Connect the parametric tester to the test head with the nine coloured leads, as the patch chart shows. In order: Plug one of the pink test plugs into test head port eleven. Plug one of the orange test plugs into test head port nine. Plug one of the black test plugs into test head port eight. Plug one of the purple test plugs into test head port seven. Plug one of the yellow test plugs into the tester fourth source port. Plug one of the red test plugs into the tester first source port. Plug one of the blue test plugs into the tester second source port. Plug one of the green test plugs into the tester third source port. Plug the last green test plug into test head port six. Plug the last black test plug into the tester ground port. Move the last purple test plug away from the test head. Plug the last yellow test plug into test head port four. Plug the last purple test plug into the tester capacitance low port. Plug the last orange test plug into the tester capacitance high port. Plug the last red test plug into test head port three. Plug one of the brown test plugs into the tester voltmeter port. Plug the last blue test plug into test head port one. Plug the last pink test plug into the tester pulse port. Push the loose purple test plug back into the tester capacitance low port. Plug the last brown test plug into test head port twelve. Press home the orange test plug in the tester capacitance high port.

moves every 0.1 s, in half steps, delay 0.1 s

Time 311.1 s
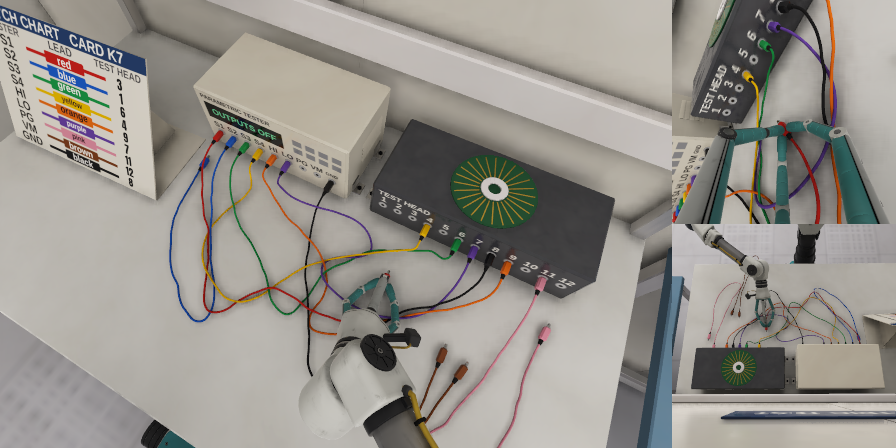C563 R522677305532563571475578443007t500494698i511504700m489502700e537598179

R497466497t500499500i500501500m500501500
R494444492t500499500i501501500m499501500e494488474
R489418483500502500500t500495500i504502499m496503499e492482461
R486404472500508502500t500487501i509506499m491507499e492482461
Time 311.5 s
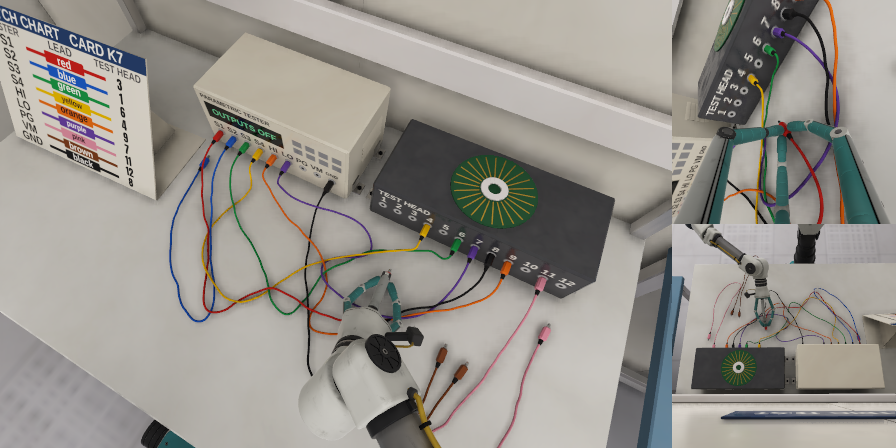C563 R522672304532563571475578443009t500493697i512505700m488503700e537597177

R485416460497520503500t500486502i508506500m492508500e493482476
R487440450495532503500t500489502e495474497
R488468446493540505500e498476518
R493488451491542504500e499474533
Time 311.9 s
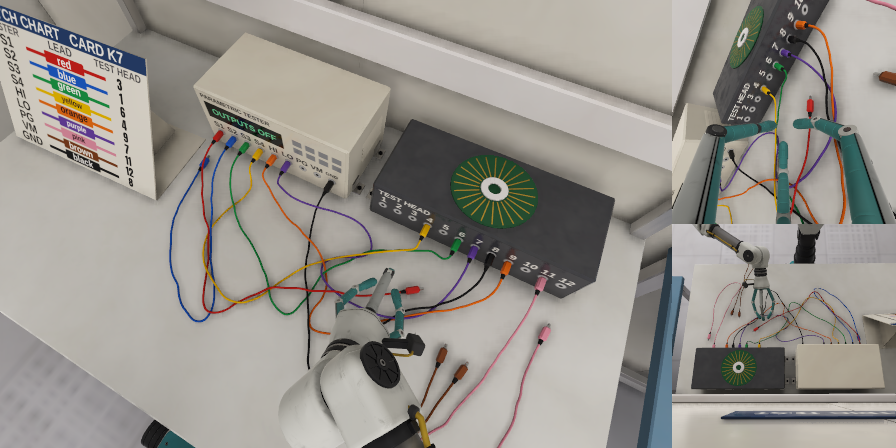C563 R521659299537564568468577444033t500478699i521511699m479511700e536593174

R497514470493540505500t500499500e500476555
R501538494493534503500
R504550517
R506546526
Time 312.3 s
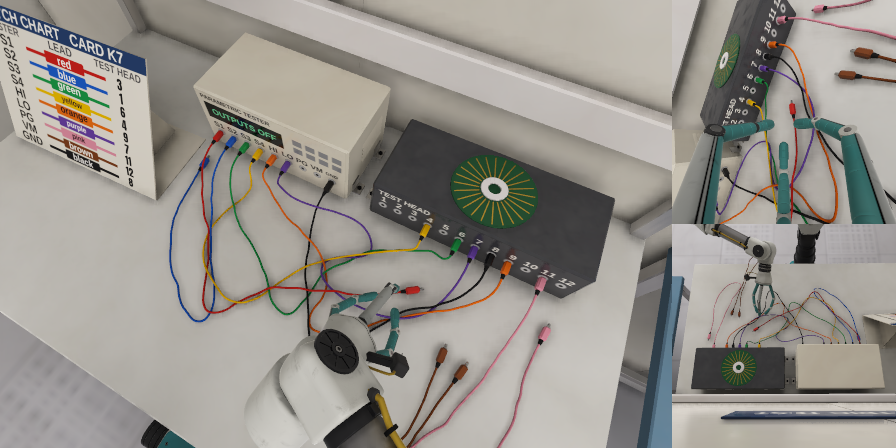C563 R521661292548568556455574450035t500476699i521512700m479512700e535589182

R504530519
R500514510500502500500
hold
hold
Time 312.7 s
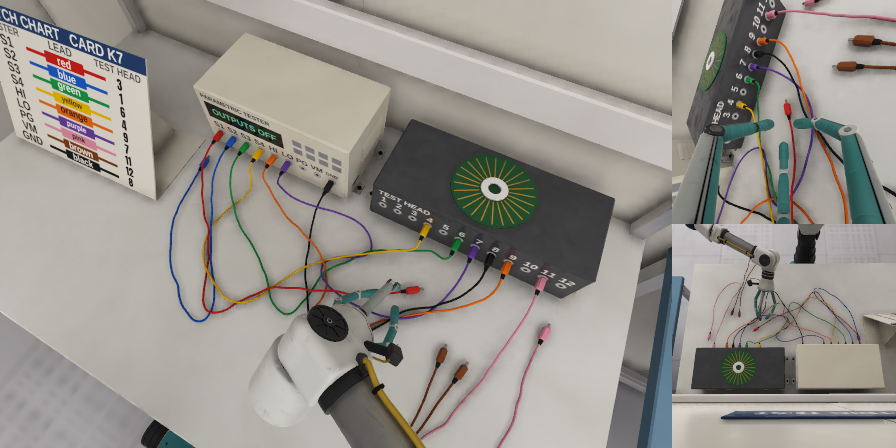C563 R522667295551568552452573451035t500476699i521512700m479512700e536589190

hold
R494476492
R491458486500504500500
R488444481500516500500e493474503
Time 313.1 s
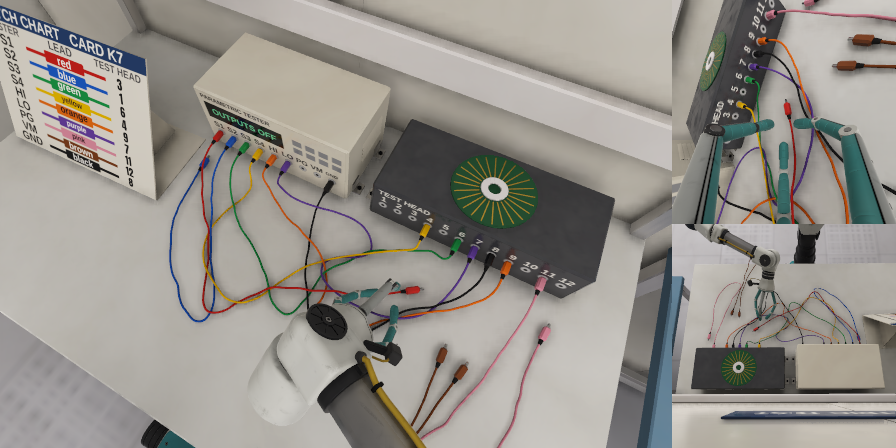C563 R522666295551568552452573451035t500476699i521512700m479512700e536589190

R488446483500528500500e488464532
R488460489500540500500e483458566
R493478496498546500500
R496488501498548498500
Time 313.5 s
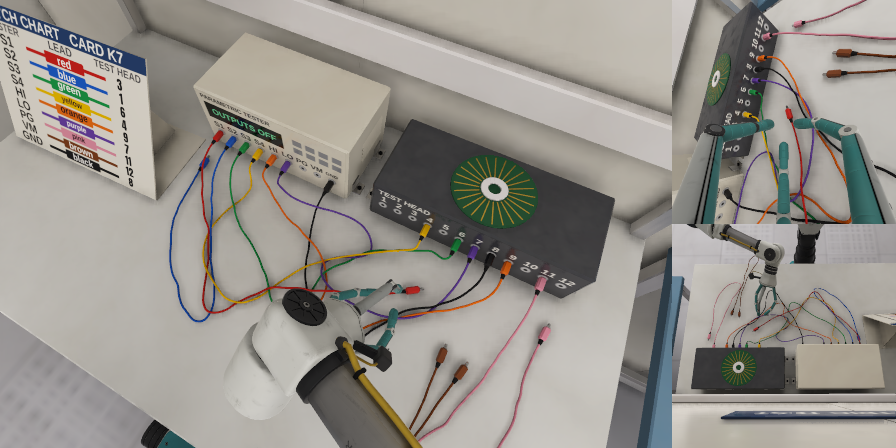C563 R521658292558568544445573460035t500476699i521512700m479512700e534584194

R497494503498548498500
R497496503500548498500
R501502504500548500500
R511520515500544500500
